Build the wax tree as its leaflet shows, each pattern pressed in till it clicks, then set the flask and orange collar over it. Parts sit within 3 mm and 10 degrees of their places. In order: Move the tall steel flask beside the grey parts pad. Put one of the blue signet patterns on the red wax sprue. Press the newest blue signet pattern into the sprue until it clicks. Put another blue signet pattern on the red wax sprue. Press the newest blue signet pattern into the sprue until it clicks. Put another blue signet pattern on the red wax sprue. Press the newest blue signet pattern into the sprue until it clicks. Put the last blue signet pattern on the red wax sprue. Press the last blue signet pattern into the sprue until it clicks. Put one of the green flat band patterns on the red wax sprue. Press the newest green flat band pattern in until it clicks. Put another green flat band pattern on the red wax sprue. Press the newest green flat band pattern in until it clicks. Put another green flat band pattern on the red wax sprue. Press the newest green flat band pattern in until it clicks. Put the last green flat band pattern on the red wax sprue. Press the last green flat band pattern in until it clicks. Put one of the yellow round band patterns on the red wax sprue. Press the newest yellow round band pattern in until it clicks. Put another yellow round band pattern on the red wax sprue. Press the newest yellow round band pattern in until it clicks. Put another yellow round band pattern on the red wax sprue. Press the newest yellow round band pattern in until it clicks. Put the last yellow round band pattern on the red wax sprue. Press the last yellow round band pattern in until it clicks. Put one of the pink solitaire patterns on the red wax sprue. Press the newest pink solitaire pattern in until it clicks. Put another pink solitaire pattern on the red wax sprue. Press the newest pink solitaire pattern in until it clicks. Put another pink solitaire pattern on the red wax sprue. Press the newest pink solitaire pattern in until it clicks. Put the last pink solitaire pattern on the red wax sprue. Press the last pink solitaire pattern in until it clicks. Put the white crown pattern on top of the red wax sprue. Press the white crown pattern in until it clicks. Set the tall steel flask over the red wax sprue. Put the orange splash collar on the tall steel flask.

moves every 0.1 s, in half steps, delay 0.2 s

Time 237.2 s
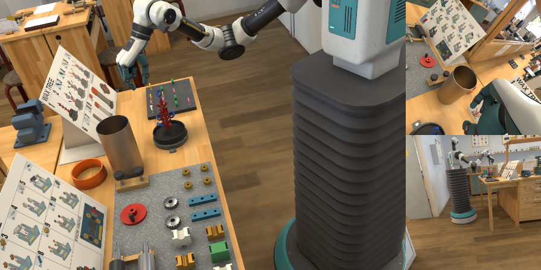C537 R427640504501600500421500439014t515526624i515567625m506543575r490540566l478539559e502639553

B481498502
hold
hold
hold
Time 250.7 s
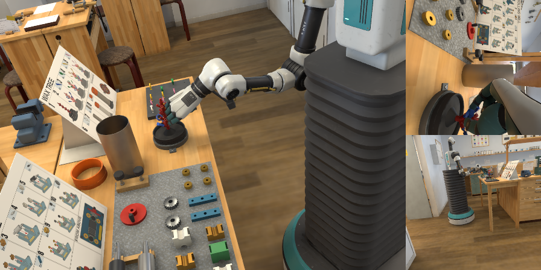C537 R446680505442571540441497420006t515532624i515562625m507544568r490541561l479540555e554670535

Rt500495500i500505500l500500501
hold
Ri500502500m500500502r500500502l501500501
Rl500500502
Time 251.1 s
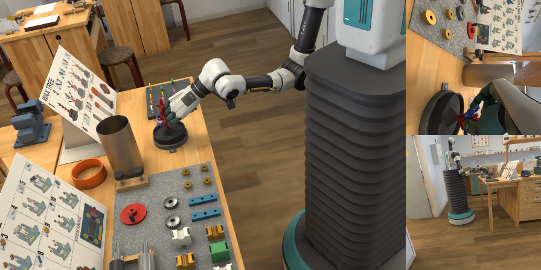C537 R445680505442571540441497420013t515527624i515567625m507544569r490540561l478540555e554670536

R504494498502502501500m499500502r500500502
R509486493503500499500m499500502r500500502l500500502
R514478488504500498500t501505500i500496500m499500503r500500503l501499503
R515478486504500498500m500500503l501499502
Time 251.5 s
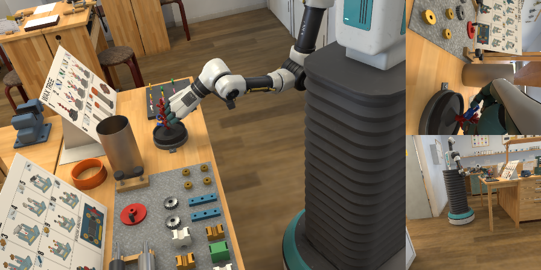C537 R446679505442571541440497420015t515526624i515568625m506544572r490540564l478540558e555670535

R512482488t501505500i500496500
Rt500504500i500495500
Rt500504500
R502500501t499504500i500495500
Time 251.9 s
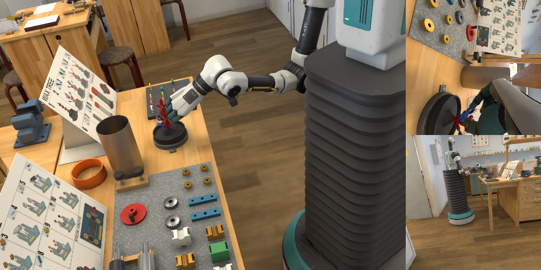C537 R448676503443571542440499420008t515531624i516564625m506544574r490540566l479539560e555670531

Rt500504500i501495500
Rt500504500i501495500
R501498498t500504500i500495500
R500498500t500504500i500495500
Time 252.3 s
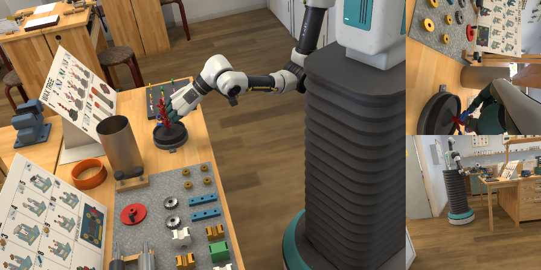C537 R448676503443571542440499420000t515536624i516558626m506544574r490540566l479539560e555670531

R500500500t500505500i501495500
R497502501i501496500
R496504502t500505498i501494498m500500499r500500499l500500499
R495506504t501510496i502489496m500500497r500500497l500500497
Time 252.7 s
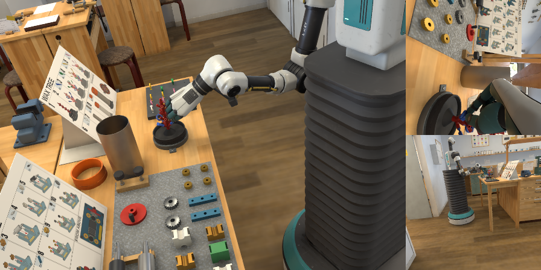C537 R448677503443571542440499420000t515540625i517553626m506544574r490540566l479539560e555670532

R491510507t501513495i502487495
R490514508m500500497r500500497l501500497
R490516508m500500497r499500497l501501498
R490516508m500500497l501501498
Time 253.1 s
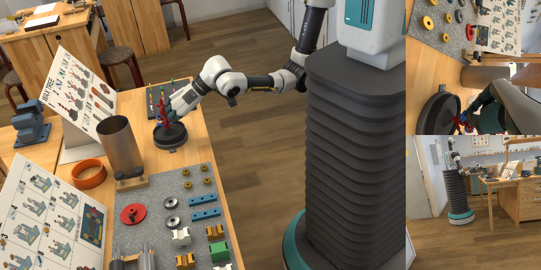C537 R447677503442570542440498420000t515541624i517551626m506544572r491540563l479539557e554670532

Rm500500497r500500497l500500498
Rm500500497l500500498
Rm500500497r500501497l500500498
hold
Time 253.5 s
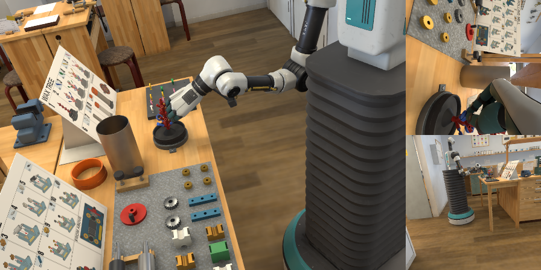C537 R447677503442570541440498420000t515542624i517551626m506544568r490540560l479540554e554670533

R495510504t503521491i504478490m500501498l500501499
R503500499t505534482i507466480r500501499
R509488493t504530485i506470483m500501500r500501500
R512476488t503512494i503488493m500499504r500500503l501499502
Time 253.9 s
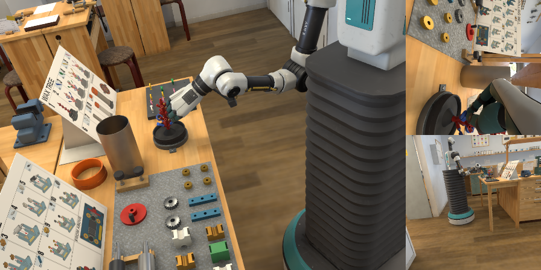C537 R447677503443571542440499420000t514542624i517550625m506545565r490541558l478541552e554670532

R505458480t503492500i499511500m500498508r500499504l501498506
R492440474t502484501i498517501m500499508r500499507l500499504
R470420480504496498500i496514501
R450408498508488491500r500500504l500500502
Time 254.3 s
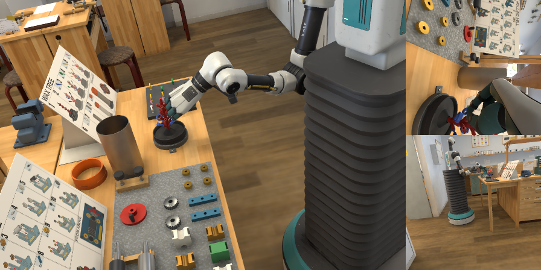C537 R448671501443571542440499420000t515540623i518555625m506543571r490541561l479539556e554670529

R435414522512478484500m500500501
R433438546515468479500
R439466566518460474500l500500501
R452488576518458471500
